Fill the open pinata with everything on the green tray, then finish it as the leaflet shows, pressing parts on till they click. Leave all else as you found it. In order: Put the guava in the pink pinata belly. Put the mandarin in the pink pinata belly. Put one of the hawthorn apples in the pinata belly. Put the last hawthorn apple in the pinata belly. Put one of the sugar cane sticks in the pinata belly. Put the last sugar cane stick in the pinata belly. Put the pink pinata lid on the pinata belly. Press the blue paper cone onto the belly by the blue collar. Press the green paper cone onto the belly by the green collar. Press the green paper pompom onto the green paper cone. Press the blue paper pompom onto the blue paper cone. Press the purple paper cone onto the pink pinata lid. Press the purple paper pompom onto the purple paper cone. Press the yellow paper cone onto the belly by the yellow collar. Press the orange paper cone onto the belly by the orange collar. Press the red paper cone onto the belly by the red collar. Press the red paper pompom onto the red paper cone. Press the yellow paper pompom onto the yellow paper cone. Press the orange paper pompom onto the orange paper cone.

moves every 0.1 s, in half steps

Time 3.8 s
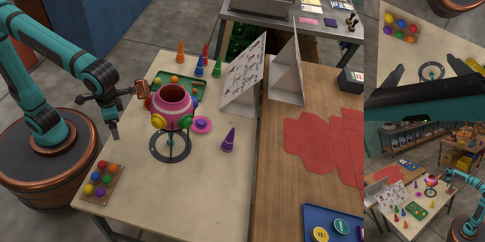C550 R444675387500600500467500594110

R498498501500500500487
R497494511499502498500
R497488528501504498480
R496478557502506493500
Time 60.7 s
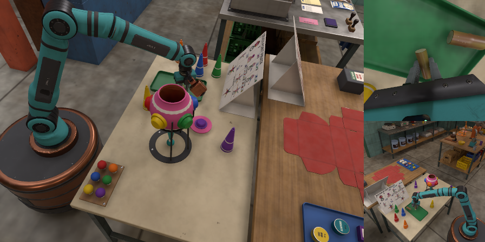C550 R514729496500600500596500529024

R498498501500500500496
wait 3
R500480500
R499462498
R499436496
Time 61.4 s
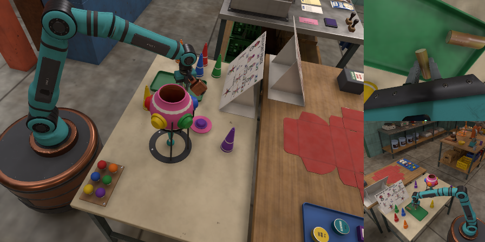C550 R514726496500600500596500529024

R496418493499498498500
R497418488
R496430485500496500500
R496456486
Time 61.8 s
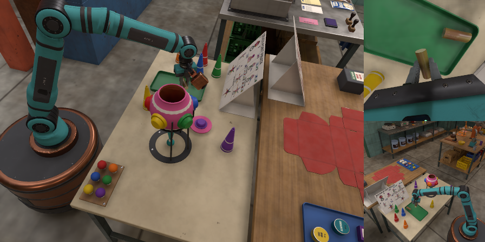C550 R513715494500600500595500530024

R497476490
hold
hold
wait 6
R497482488
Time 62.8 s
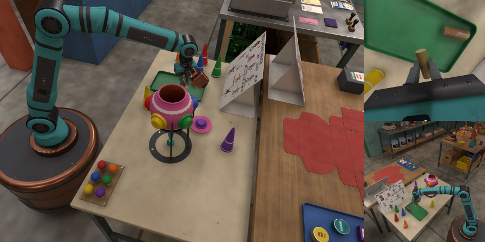C550 R513713493500600500595500531024

R496464476499498498500
R492438454499494498500
R487418435499488498500
R485400417500484500500
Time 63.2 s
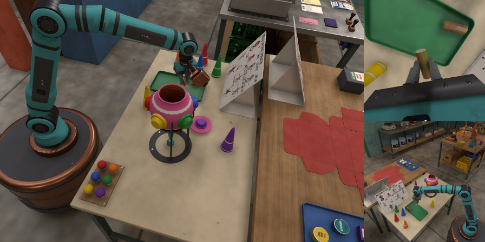C550 R513707487500600500594499533024

R482390406500482500500
R481384402498482501500
R481380402498482499500
R482376406498480499500
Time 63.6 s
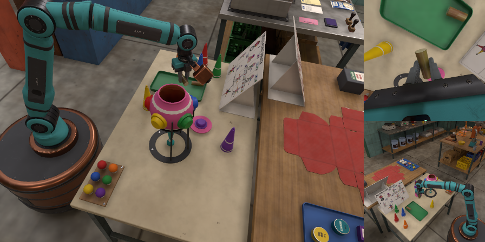C550 R510690473501600500591499542024

R480374408498480499500
R481372410499480498500
R479374412499482498500
R481374410499482498500
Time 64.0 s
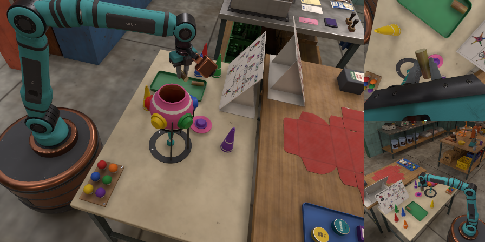C550 R508671459501600500586499551024

R480374408498482499500
R479380402498482499500
R477386396498480501500
R475398387500480500500
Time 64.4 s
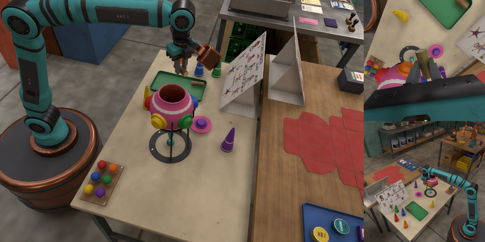C550 R505652444502600500580498559024

R473410379500478500500
R470428369501478502500
R468448362499478502500
R467478358499478502500
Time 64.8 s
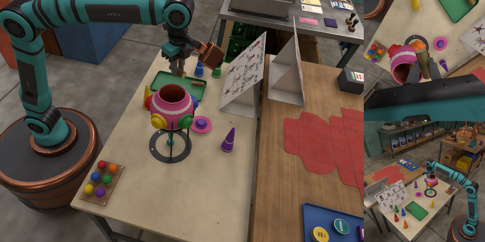C550 R501640424502600500573499568024

R467508364499478502500
R474552401
R483588442
R492610477
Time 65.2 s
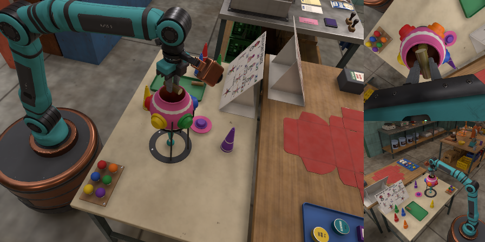C550 R497645407500600501566499575024

R494610493
R496592499
R496570501
R499544502
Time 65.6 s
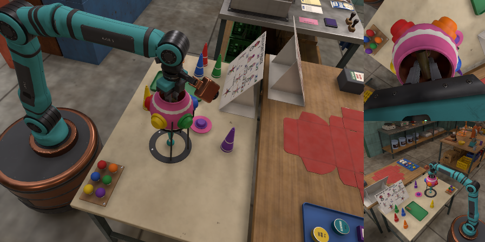C550 R497661405500600500566500575024

hold
hold
hold
hold
hold
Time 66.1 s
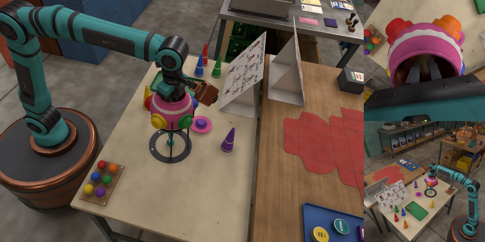C550 R497664406500600500566500575024

R496496501500498500515
R496496501500498500505
hold
hold
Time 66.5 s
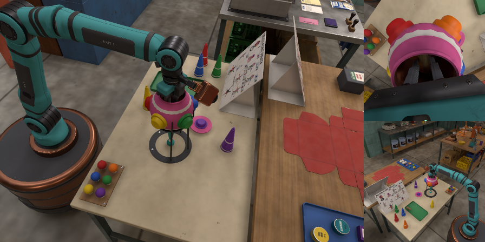C550 R497664406500600500565500576029

R498488501
R498470501
R498442501
R498410501
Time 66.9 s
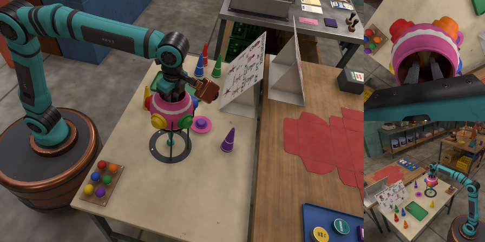C550 R497660406500600500565500576029

R501388512500500500504
R506378530500496500500
R516396562499492498500
R529428596499486498500
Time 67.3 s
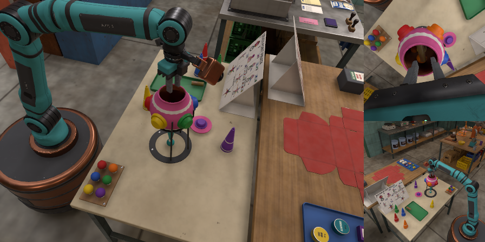C550 R499643410501600500564500577033

R538466624499482498500
R542496640499480498500
R543520644499478498500
R542538640499478498500
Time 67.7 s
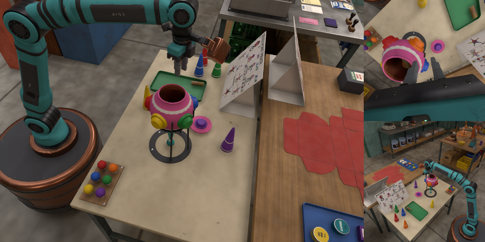C550 R506642431501600499555500584033

R541554636500478500500
R540568632502480499500
R541578626502480499500
R539586620502482499500
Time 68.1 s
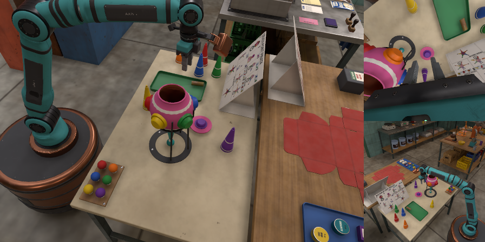C550 R512652451501600499545500589033

R537594612500482500500
R538602608500482500500
R537608602501482502500
R538610598500482500500
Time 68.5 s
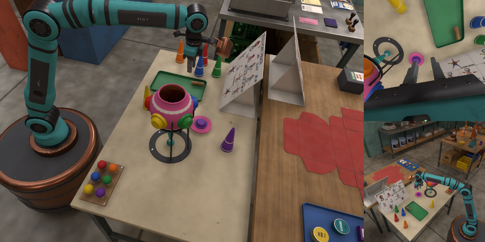C550 R519668467501600499536501593033

R537612596500484500500
R537614594500484500500
R535612596502484499500
R535612596502482501500
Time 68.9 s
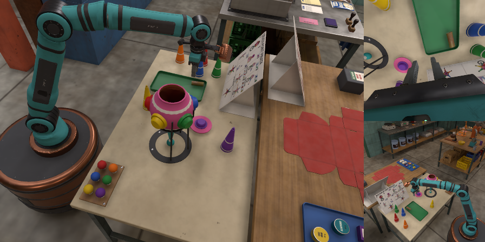C550 R524684480500600499529501596033

R536608600502482499500
R537606604502482499500
R533600605502482499500
R531594604502482499500
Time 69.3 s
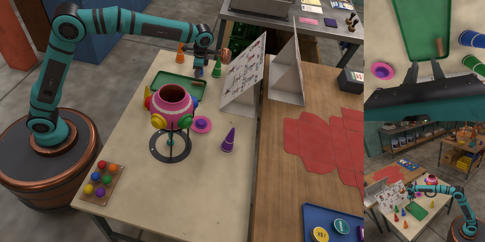C550 R530703498500600500518500598033

R526580592502484499500
R520564577502488499500
R512542555501492498500
R506522531
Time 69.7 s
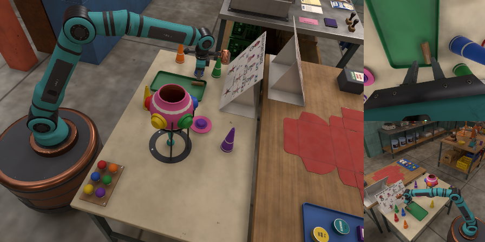C550 R534713509500600500512500599033

hold
hold
R500500500500500500500
hold
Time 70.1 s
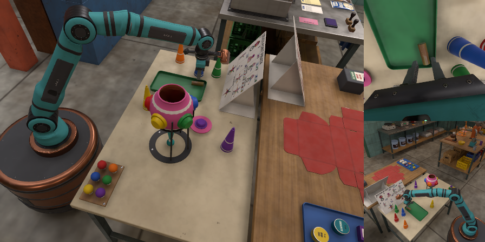C550 R534714510501600500511500599033

hold
R498510501
R496524501501500502500
R496544501
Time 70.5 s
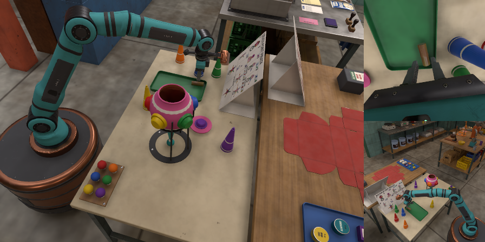C550 R534716510500600500511500599033

R496558501
R498562501
R498556501
R498542501
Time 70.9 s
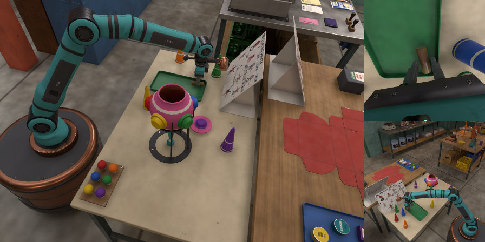C550 R534726510499600500511500599033

R498530499
R498518501
hold
R498502501
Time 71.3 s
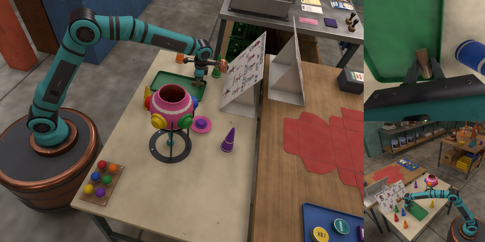C550 R534729510500600500511500599033

R498498501500500500496
hold
R499496498500500500496
hold
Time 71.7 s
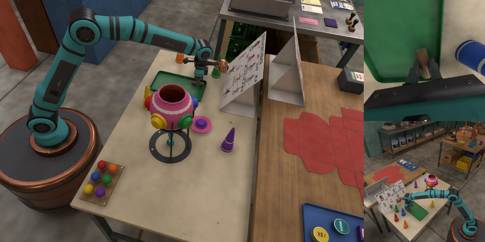C550 R534729510499600500511500599025

R498498499500500500496
R498498501
R498498501500500500496
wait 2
R498482501
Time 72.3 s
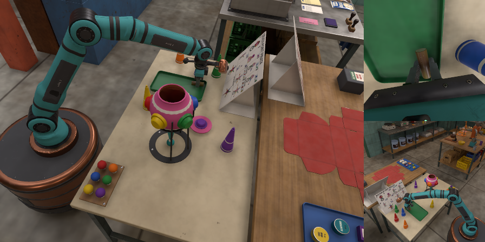C550 R534729510499600500511500599024

R498462501
R497436497
R496418493499502498500
R496420485
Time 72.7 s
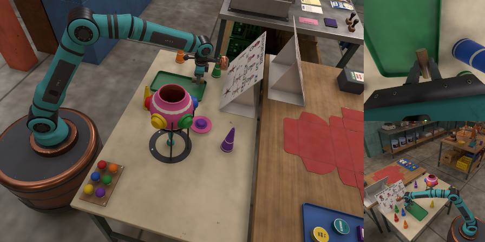C550 R534722510500600500511500599024

R493432481500504500500
R494454483
hold
R497490497
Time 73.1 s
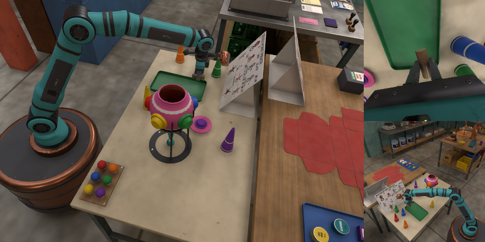C550 R533714507500600500513500599024

hold
hold
R495484489499502498500
R492468475499506498500
R483444451499510498500
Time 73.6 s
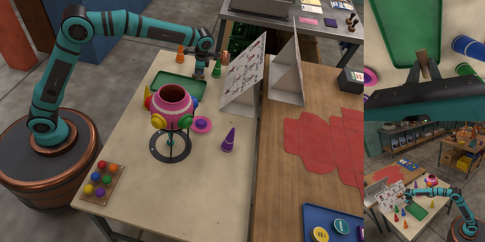C550 R533711505500600500515500599024

R476426432499514498500
R469412411499518498500
R464404400498520501500
R460398395498522501500
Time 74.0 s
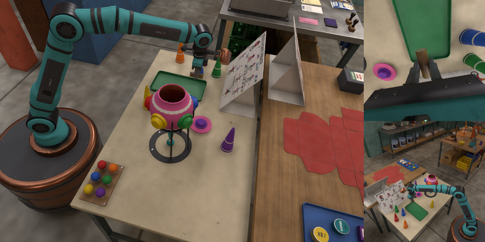C550 R528699492501600500524500597024

R460398393498524501500
R458394395499524498500
R457392397499524498500
R458390399499522498500
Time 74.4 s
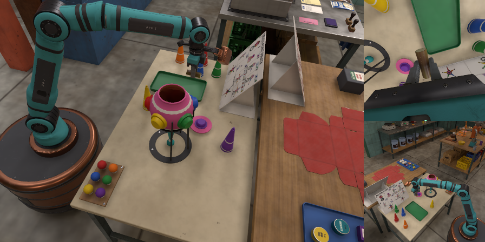C550 R522683476501600500536499593024

R459388403498522501500
R459388403498522501500
R459386403498524501500
R460388401500524500500
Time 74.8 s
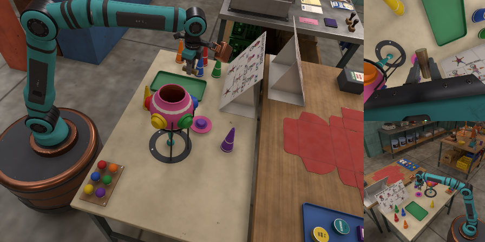C550 R516666461501600500547500588024

R459390399500524500500
R460394395500524500500
R459400391498524501500
R458408385498524501500
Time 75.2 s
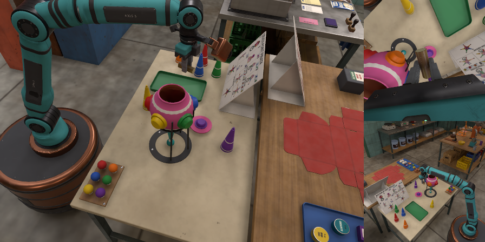C550 R511650444501600500558499581024

R456418379498524501500
R452430372498526501500
R451444366500526500500
R448464363501528502500
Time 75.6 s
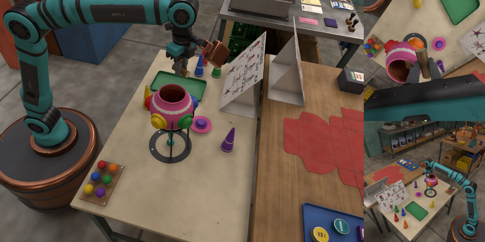C550 R504640424501600500569499572024

R451486366501526502500
R459526389499522502500
R469562419499516502500
R480588456
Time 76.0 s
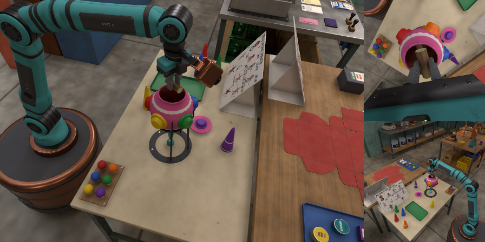C550 R498644408500600500577500564024

R489596480
R494586493
R496568499
R496542501
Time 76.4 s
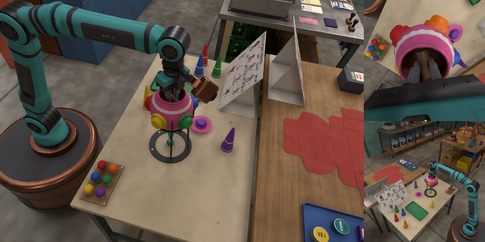C550 R497657406500600500578500563024

hold
hold
R498500501
hold
hold
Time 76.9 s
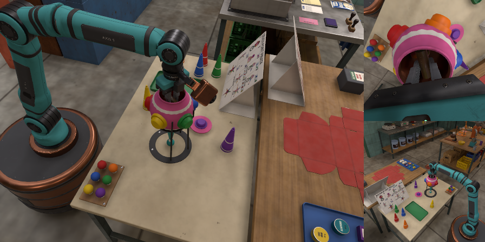C550 R497659406500600500578500563024

R498498501500500500515
R497496503499500498505
hold
hold
